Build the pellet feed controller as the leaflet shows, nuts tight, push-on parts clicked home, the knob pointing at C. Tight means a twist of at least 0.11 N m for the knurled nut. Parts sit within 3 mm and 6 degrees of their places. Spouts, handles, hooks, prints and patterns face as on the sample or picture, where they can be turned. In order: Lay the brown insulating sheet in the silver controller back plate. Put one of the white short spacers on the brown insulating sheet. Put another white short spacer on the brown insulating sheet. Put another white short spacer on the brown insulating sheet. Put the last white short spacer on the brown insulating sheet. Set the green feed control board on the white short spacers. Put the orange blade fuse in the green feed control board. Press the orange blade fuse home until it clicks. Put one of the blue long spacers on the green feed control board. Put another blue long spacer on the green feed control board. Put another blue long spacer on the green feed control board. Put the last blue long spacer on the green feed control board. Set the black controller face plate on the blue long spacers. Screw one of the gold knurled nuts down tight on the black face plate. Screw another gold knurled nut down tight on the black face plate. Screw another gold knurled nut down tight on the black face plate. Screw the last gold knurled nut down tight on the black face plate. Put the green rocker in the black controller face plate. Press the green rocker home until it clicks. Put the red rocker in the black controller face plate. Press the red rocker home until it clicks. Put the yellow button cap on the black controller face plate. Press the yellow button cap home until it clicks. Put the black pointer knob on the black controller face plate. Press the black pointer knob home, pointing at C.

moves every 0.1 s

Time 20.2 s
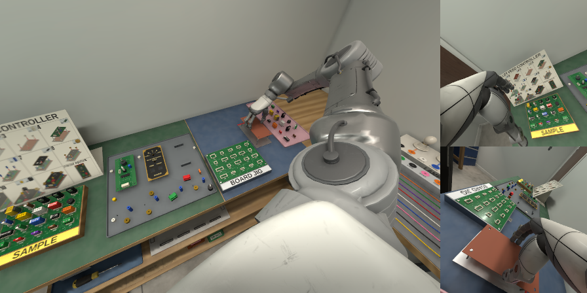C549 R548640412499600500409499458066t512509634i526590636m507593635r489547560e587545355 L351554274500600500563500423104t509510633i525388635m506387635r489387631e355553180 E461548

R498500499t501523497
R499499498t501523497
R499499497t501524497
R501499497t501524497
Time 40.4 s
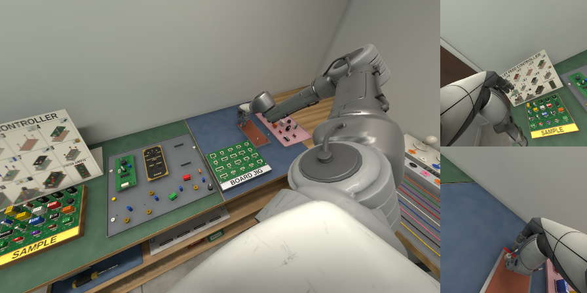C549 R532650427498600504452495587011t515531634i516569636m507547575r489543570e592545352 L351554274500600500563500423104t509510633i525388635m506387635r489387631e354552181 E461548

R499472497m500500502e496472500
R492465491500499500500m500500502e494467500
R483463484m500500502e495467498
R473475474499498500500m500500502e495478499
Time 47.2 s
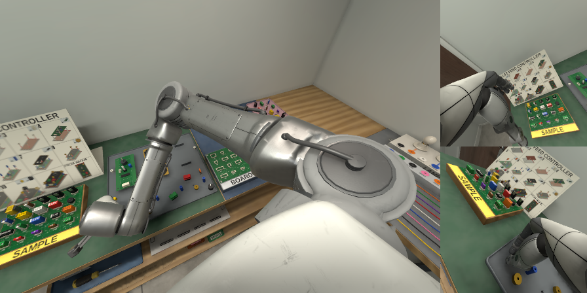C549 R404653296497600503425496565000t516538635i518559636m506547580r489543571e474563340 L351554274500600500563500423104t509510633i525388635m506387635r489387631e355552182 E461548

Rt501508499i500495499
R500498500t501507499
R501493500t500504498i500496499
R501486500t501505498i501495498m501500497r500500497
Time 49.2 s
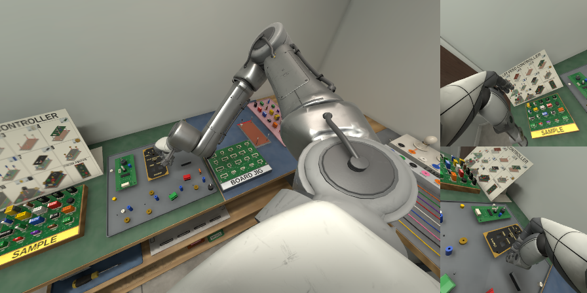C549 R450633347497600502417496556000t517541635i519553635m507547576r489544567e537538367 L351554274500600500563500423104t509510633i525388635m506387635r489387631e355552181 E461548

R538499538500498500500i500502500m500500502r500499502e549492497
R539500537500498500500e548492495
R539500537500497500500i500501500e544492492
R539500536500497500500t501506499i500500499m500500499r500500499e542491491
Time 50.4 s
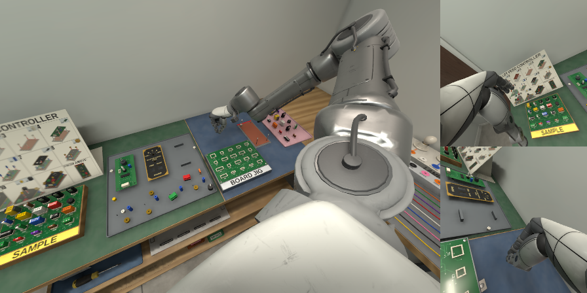C549 R500634394496600501411496545000t517541634i519553635m507547576r489544568e586530354 L351554274500600500563500423104t509510633i525388635m506387635r489387631e355553181 E461548

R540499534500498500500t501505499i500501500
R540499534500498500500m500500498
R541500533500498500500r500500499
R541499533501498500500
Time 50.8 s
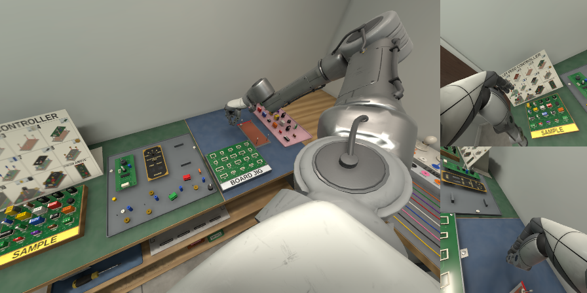C549 R517634409496600501409496542000t517540634i519553635m507547574r489545566e590531351 L351554274500600500563500423104t509510633i525388635m506387635r489387631e355552181 E461548

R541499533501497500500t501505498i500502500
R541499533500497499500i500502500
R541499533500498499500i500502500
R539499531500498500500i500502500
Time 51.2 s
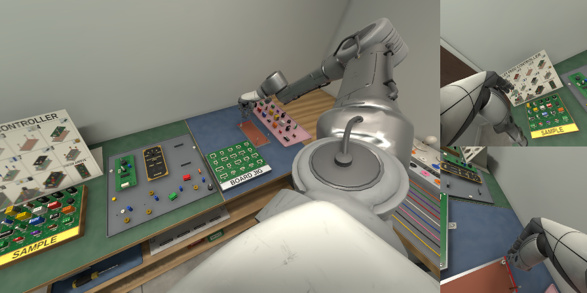C549 R535634424496600501408496538000t517541634i519553635m507547574r489545566e590534352 L351554274500600500563500423104t509510633i525388635m506387635r489387631e354553181 E461548

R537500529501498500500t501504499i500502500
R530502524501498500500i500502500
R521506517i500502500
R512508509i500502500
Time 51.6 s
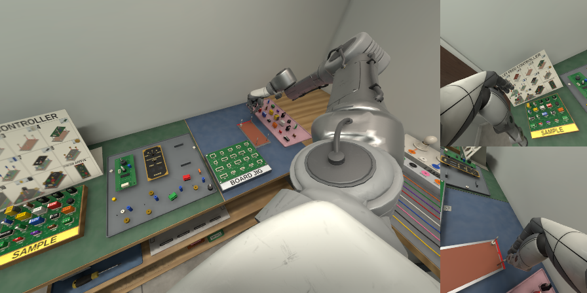C549 R546636434495600501407495536000t517540634i519553635m507547574r489545566e587540354 L351554274500600500563500423104t509510633i525388635m506387635r489387631e354552180 E461548

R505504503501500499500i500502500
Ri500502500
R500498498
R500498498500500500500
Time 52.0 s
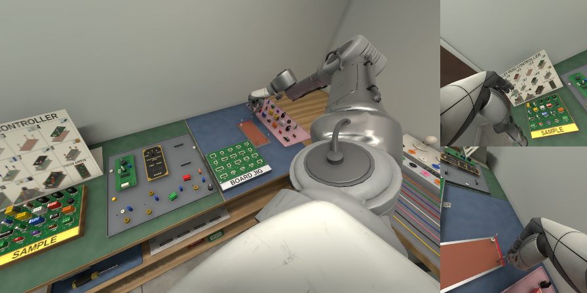C549 R547637434496600501407496536000t517540634i519553635m507547574r489545566e587542355 L351554274500600500563500423104t509510633i525388635m506387635r489387631e354552181 E461548

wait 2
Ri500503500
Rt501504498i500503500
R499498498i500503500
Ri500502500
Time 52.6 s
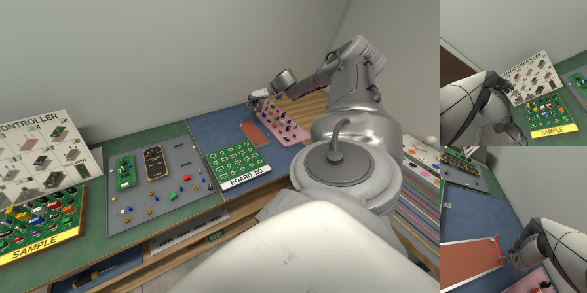C549 R547637434496600501407496536000t517540633i520553635m507547574r489545566e587542355 L351554274500600500563500423104t509510633i525388635m506387635r489387631e354552181 E461548

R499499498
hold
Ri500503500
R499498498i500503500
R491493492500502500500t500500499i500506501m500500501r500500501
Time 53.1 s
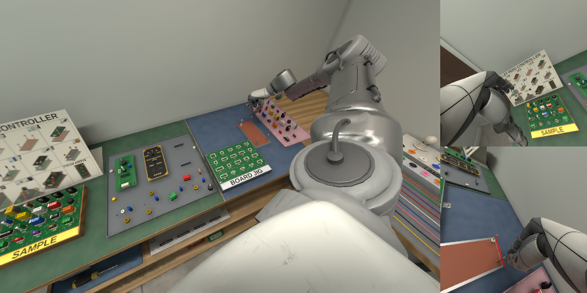C549 R547637434496600501407496536000t517540633i520553635m507547574r489545566e587542355 L351554274500600500563500423104t509510633i525388635m506387635r489387631e354552181 E461548

R482488484500504500500t499493500i499514502m500500504r500499503
R471490474500506500500t498487501i498521502m500500506r500499505
R462494468500508500500t498489501i497519501r500499505
R457497465500509500500i498510498
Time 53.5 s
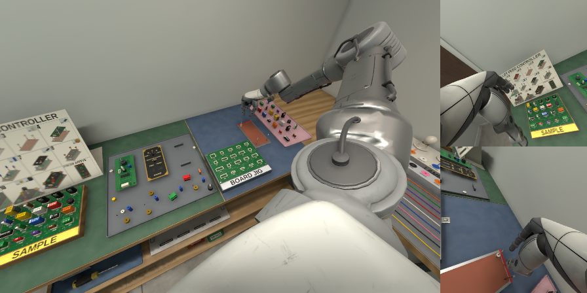C549 R535634425496600502410496544012t515530634i518570637m507547579r489543570e591534352 L351554274500600500563500423104t509510633i525388635m506387635r489387631e354552181 E461548

R456498465500509500500t500499500i499502498
R457499465500509500500t500501500
R458499465500509500500t500502500i499500500
R459499464500509501500
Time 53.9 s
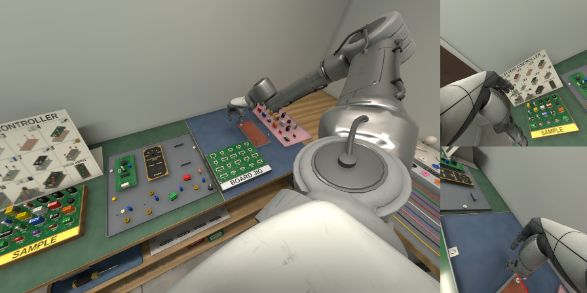C549 R517634410497600502417496556013t515529634i517572636m507547580r489543572e591530351 L351554274500600500563500423104t509510633i525388635m506387635r489387631e355552181 E461548

R458499464500509501500
R459499464500509500500t500501500
R459499464500509500500
R459499464500510500500
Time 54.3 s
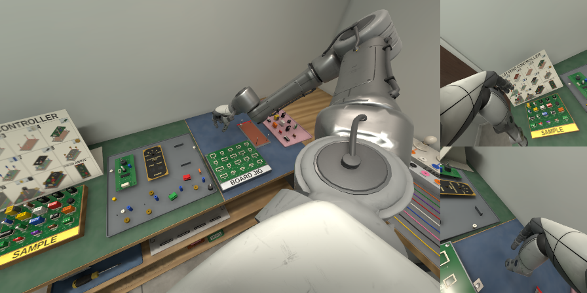C549 R498633395497600503426496567012t515531634i516572636m507547580r489543572e586531354 L351554274500600500563500423104t509510633i525388635m506387635r489387631e355552181 E461548

R459500463500510500500t500501500
R459499463500509500500e464506517
R461499463500509500500e459506517
R460499462500509500500e456507517
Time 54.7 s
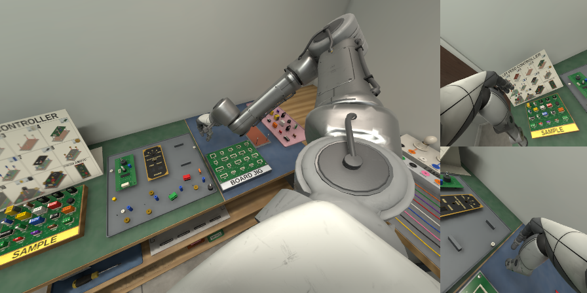C549 R481633380497600503436496577011t515532634i516572636m507547580r489543572e572533361 L351554274500600500563500423104t509510633i525388635m506387635r489387631e355552181 E461548

R461500462500509499500e450512515
R461499462501509499500e445512513
R462499462501509500500e442510510
R462499461500509500500
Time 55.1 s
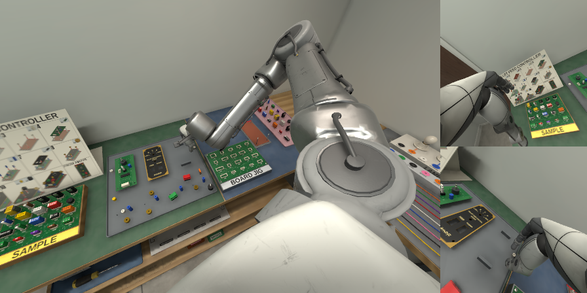C549 R464633364498600504448496585011t515532634i516572636m507547580r489543572e550538366 L351554274500600500563500423104t509510633i525388635m506387635r489387631e355552181 E461548

R462499460500509500500
R463499460500509500500e437512498
R463499460500509500500e436509494
R463499460500509500500e437512489
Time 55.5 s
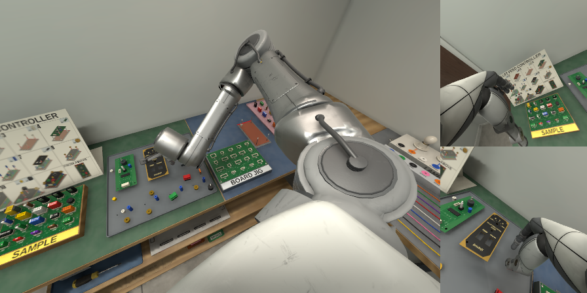C549 R447633347498600503460496592011t515532634i516572636m507547580r489543572e524543366 L351554274500600500563500423104t509510633i525388635m506387635r489387631e355552181 E461548

R464500460500509500500e439512485
R465500460500509500500e440512481
R465499459500509500500e444513477
R465498459500509500500e446514473
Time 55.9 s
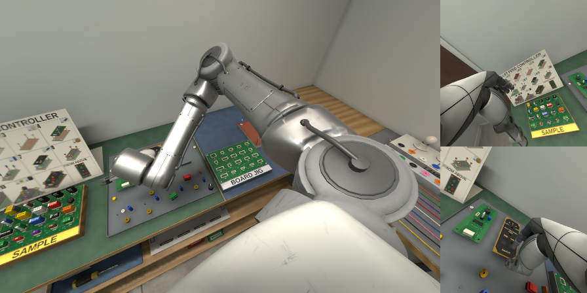C549 R432633329499600503473496596011t515532634i516572636m507547580r489543572e499548358 L351554274500600500563500423104t509510633i525388635m506387635r489387631e355552181 E461548

R467499459500509500500e449513470
R467499458500509500500e452513467
R467500458500508500500e455514464
R471505462500508500500e460514464
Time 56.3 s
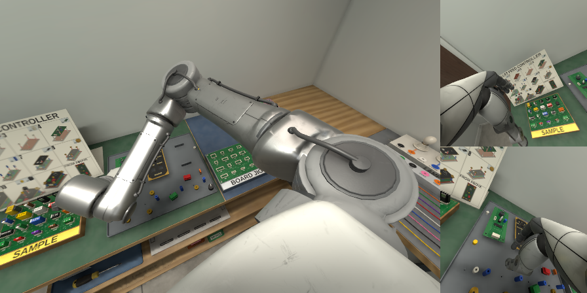C549 R417634312500600504486496599011t515532634i516572636m507547580r489543572e478554344 L351554274500600500563500423104t509510633i525388635m506387635r489387631e355552181 E461548

R476513468500507501500
R484518480500504501500
R493520490500502501500
R500514497
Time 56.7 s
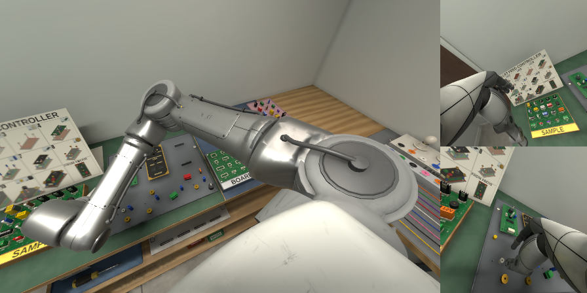C548 R409640302500600504494496600011t515532634i516572636m507547580r489543572e469561334 L351554275500600500563500423104t509510633i525388635m506387635r489387631e356552182 E461548

R502505500
hold
hold
hold
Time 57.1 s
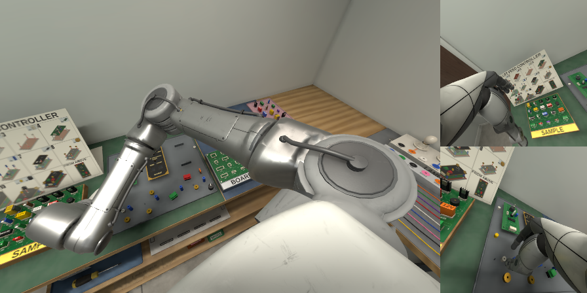C549 R409642302500600504494496600011t515532634i516572636m507547580r489543572e469562333 L351553274500600500563500423104t509510633i525388635m506387635r489387631e355552182 E461548

hold
hold
R503499501
hold
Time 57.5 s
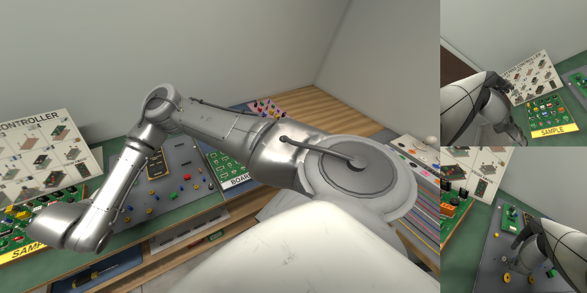C549 R409642302500600504494496600011t515532634i516572636m507547580r489543572e469562334 L351553274500600500563500423104t509510633i525388635m506387635r489387631e355552182 E461548

hold
hold
R502509501
R502518502
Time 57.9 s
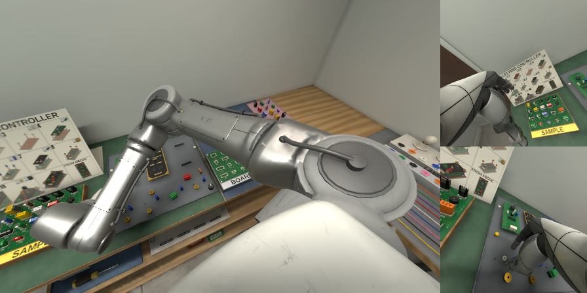C549 R409645303500600504494496600011t515532634i516572636m507547580r489543572e469563334 L351553274500600500563500423104t509510633i525388635m506387635r489387631e355552182 E461548

R502520502
R502516501e498507495
R502512500e498506495
R502508500
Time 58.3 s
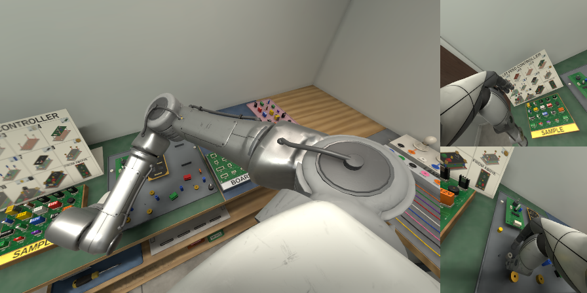C549 R410652303500600504494496600011t515532634i516572636m507547580r489543572e469567332 L351554274500600500563500423104t509510633i525388635m506387635r489387631e355552181 E461548

R502505500500500500500
hold
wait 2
Rt500502500i500498500
Rt500503500i500496500
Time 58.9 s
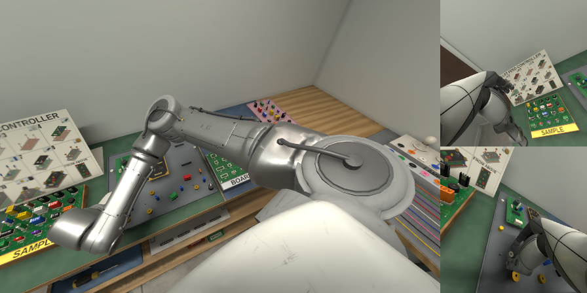C549 R410653303500600504494496600010t516532634i516571636m507547580r489543572e469568332 L351554274500600500563500423104t509510633i525388635m506387635r489387631e355552181 E461548

hold
Rt500503500i500496500
Rt500503500i500496500
Ri500496500
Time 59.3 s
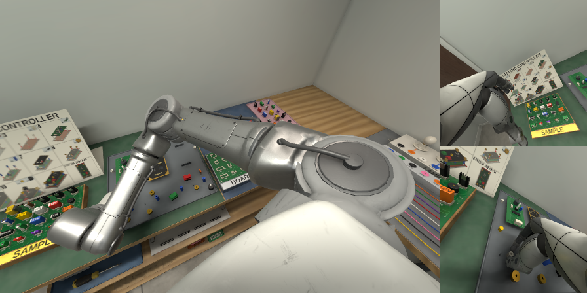C549 R410653303500600504494496600004t516536634i517566636m507547580r489543572e469568332 L351554274500600500563500423104t509510633i525388635m506387635r489387631e355552181 E461548

Rt501503500i501496500
Ri501496500
Rt501503500i501496500
Rt500499500i500499499
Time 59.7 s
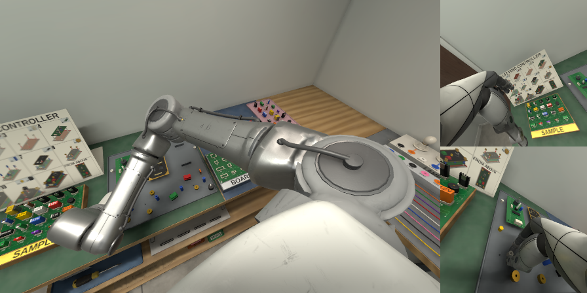C549 R410653303500600504494496600001t516538634i517563636m507547580r489543572e469568332 L351554274500600500563500423104t509510633i525388635m506387635r489387631e355552181 E461548

Rt501504499i501494498m500500499r500500498
Rt501506498i501493497m500500496r500500497
Rr500500497
Rr500500497
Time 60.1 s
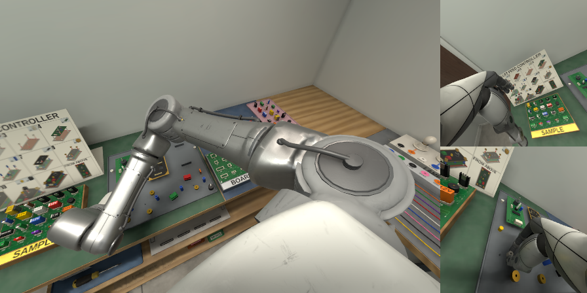C549 R410653303500600504494496600001t516538634i518562635m507547576r489543569e469568332 L351554274500600500563500423104t509510633i525388635m506387635r489387631e355552181 E461548

Rm500500497r500500497
Rm500500497r500500497
Ri501493498m500500497r500500497
R501496500m500500497r500501497
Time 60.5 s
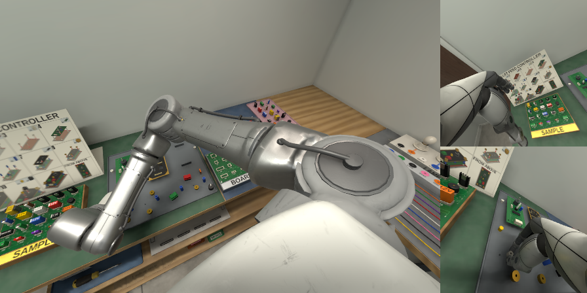C549 R410653303500600504494496600001t516538634i518562635m507547573r490544565e469568332 L351554274500600500563500423104t509510633i525388635m506387635r489387631e355552181 E461548

R501491500
R502485500t501506498m500500497r500501498
R502478499
R504470502t501507498m500501498r500501499e501480507
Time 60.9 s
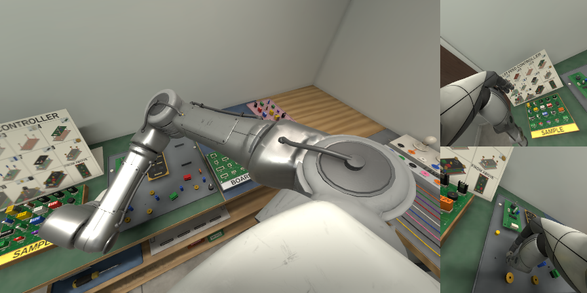C549 R410646303500600504494496600001t516538634i518562635m507547570r489545563e470565334 L351554274500600500563500423104t509510633i525388635m506387635r489387631e355552181 E461548

R509461507e506475513
R519464517e515475521
R530478527e526483528
R538491535500501500500e532489530
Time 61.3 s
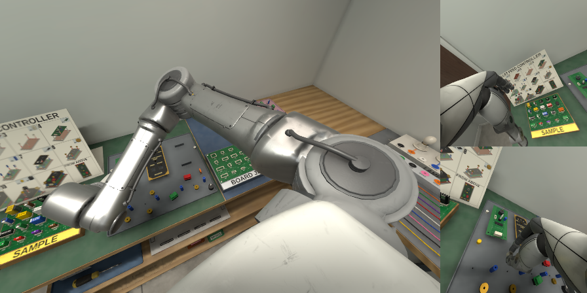C548 R419634312499600504494496600001t516538634i518562635m507548569r489545562e476555343 L351554275500600500563500423104t509510633i525388635m506387635r489387631e356552182 E461548

R541498537
R540499537500501499500
R539499536e541493526
R540500536e543491524
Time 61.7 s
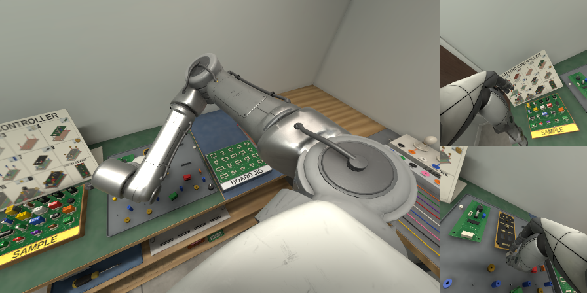C549 R435634328500600504495496600001t516538634i518562635m507548569r489545562e494552355 L351554274500600500563500423104t509510633i525388635m506387635r489387631e355553181 E461548

R540500536e545491522
R541500537500501500500e546492519
R540499537e548490517
R540499536500501500500e549489514
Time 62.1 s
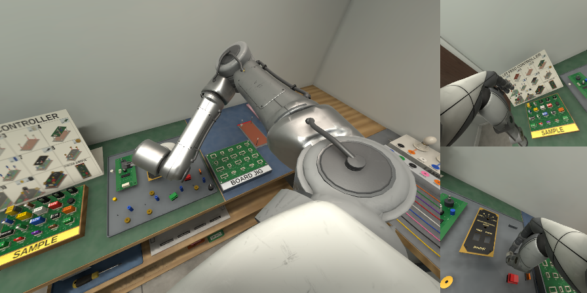C549 R452634344500600504496496600001t516538634i518562635m507548569r489545562e514548364 L351554274500600500563500423104t509510633i525388635m506387635r489387631e355552181 E461548

R540500536e551492511
R540499537501501499500e551492508
R540499536i500494498e550489505
R540499536500501500500e550489501
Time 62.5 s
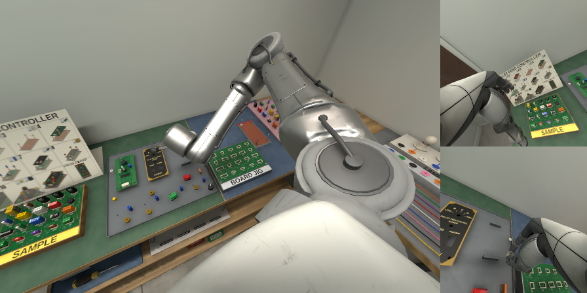C549 R469633359501600504497496600001t516538634i517562635m507548569r489545562e537543367 L351554274500600500563500423104t509510633i525388635m506387635r489387631e355552181 E461548

R539499537e549489498
R540500537e548492495
R540499536501501500500e545492493
R540499536e543491491
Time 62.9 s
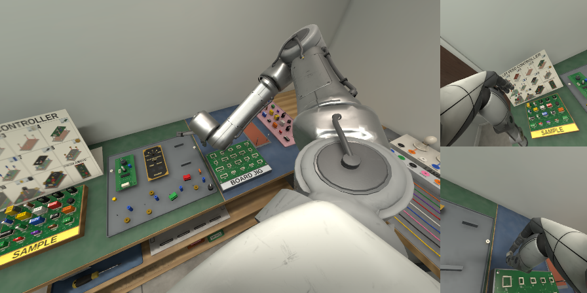C549 R485634375501600504498496600001t516538634i517562635m507548569r489545562e558539365 L351554274500600500563500423104t509510633i525388635m506387635r489387631e355552181 E461548

R539499536e540491489
R539499536500501500500e538492488
R540499536e535493487
R540499536500501501500e530492487
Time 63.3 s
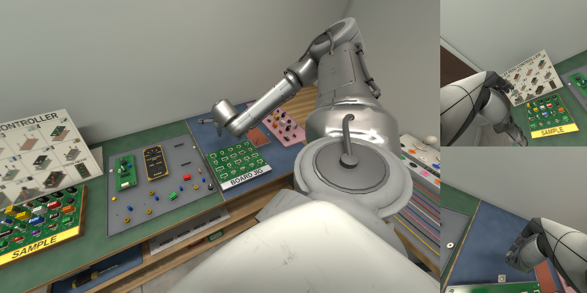C549 R502633391501600504499496600001t516538634i517562635m507548569r489545562e575535360 L351554274500600500563500423104t509510633i525388635m506387635r489387631e355552181 E461548

R539499536e527493487
R539499536e523494488
R539499535e520496489
R539498535501501500500e515497491
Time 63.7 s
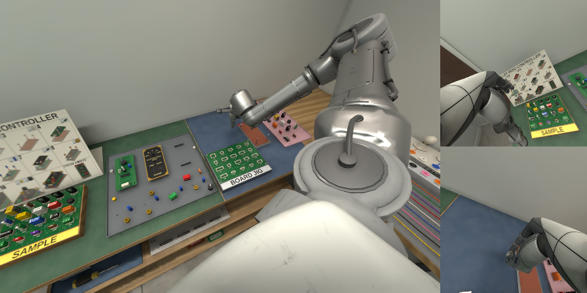C549 R519634407500600503499497600001t516538634i517562635m507548569r489545562e586532354 L351554274500600500563500423104t509510633i525388635m506387635r489387631e355552181 E461548

R539499536e513497492
R538499536e509498494
R539498536500501500500
R537498534
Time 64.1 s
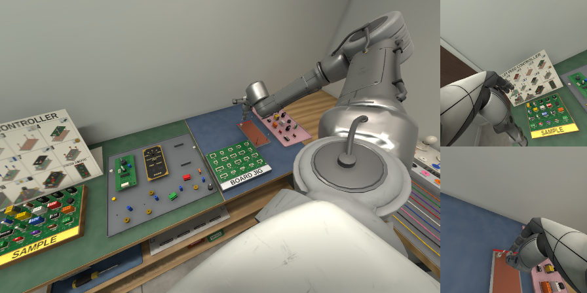C549 R535634423500600503501497600001t516538634i517562635m507548569r489545562e591531351 L351554274500600500563500423104t509510633i525388635m506387635r489387631e354552181 E461548

R535499532501501500500
R529502525
R520507517
R512508510
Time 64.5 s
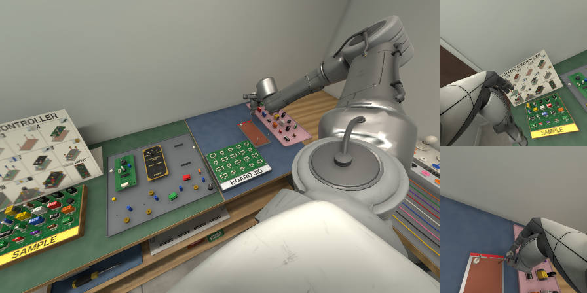C549 R546636433500600503501497600001t517538634i517562635m507548569r489545562e592532350 L351554274500600500563500423104t509510633i525388635m506387635r489387631e354552181 E461548

hold
hold
hold
hold
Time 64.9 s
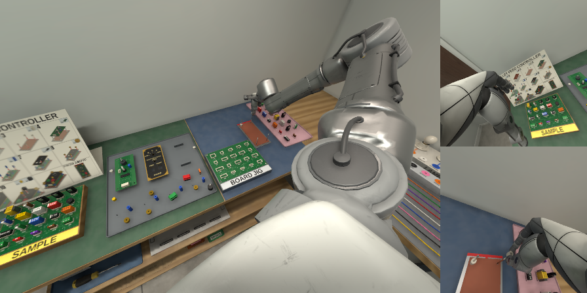C549 R547636434500600504501496600001t516538634i517562635m507548569r489545562e592533351 L351554274500600500563500423104t509510633i525388635m506387635r489387631e355552181 E461548

hold
hold
R499499498
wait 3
R500502498
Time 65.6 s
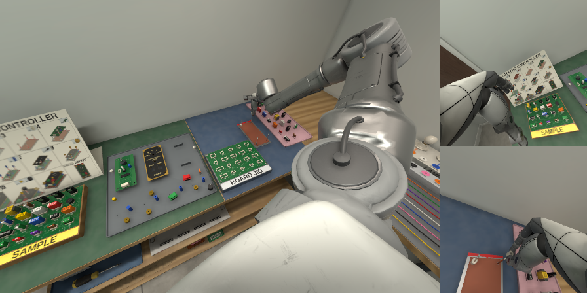C549 R547637434500600504501496600001t516538634i517562635m507548569r489545562e592533351 L351554274500600500563500423104t509510633i525388635m506387635r489387631e354552181 E461548

R501506497500501500500
R501506498
R500504499
R500502499
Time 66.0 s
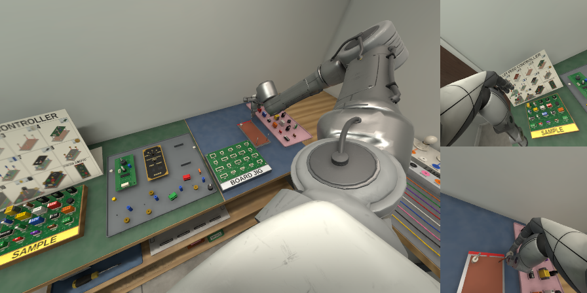C549 R547639433500600504502496600001t516538634i517562635m507548569r489545562e591535351 L351554274500600500563500423104t509510633i525388635m506387635r489387631e354552181 E461548

R500501498
R500500499
R500500500
R500500500
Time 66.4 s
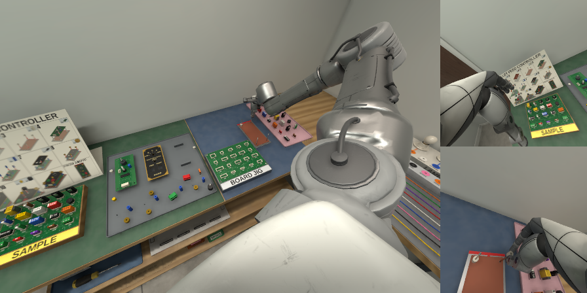C549 R547640434500600504502496600001t516538634i517562635m507548569r489545562e591535352 L351554274500600500563500423104t509510633i525388635m506387635r489387631e354552181 E461548

R500501499
hold
hold
hold
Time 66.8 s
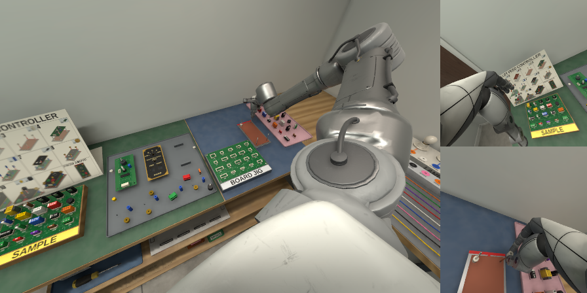C549 R547641434500600504502496600001t516538634i517562635m507548569r489545562e591536352 L351554274500600500563500423104t509510633i525388635m506387635r489387631e354552181 E461548

R500505499
R500512499
R500516499e492509506
R500516499e492510506
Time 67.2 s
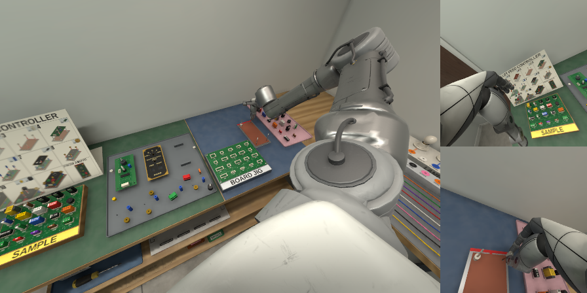C549 R547645434500600504502496600001t516538634i517562635m507548569r489545562e589538353 L351554274500600500563500423104t509510633i525388635m506387635r489387631e354552181 E461548

R500514499e493509505
R500512498
R500509499
R500507499
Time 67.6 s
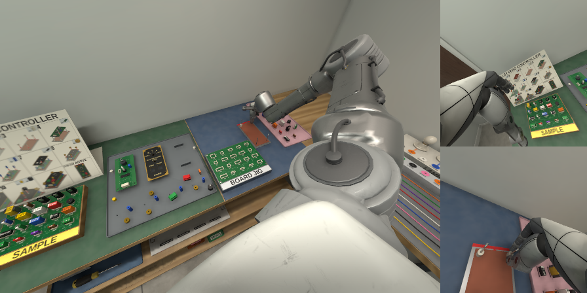C549 R547651434500600504502496600001t516538634i517562635m507548569r489545562e588542354 L351554274500600500563500423104t509510633i525388635m506387635r489387631e354553181 E461548

R500503499
hold
R500499499
hold
Rt501506498i501496499
Rt500502500i500499500
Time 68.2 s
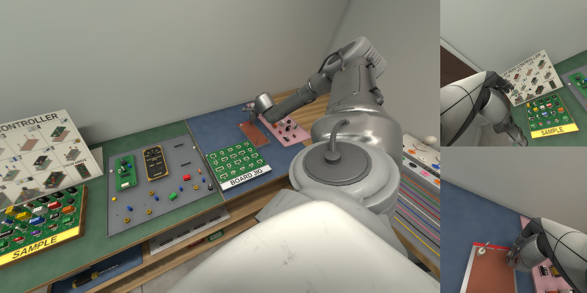C549 R547652434500600504502496600001t516537634i517562635m507548569r489545562e587543355 L351554274500600500563500423104t509510633i525388635m506387635r489387631e354553181 E461548

Rt500499500i500501500
hold
Rt500499500i500501500
Rt500499500i500501500
